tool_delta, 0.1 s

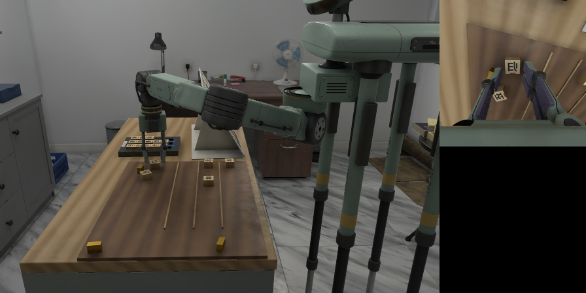R -214 453 1119, -1 100 0, 97 0 23, 41. Base. Camera 508, 0 35 94, 100 0 0

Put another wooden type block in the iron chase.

R500499510500500500480 B500500500
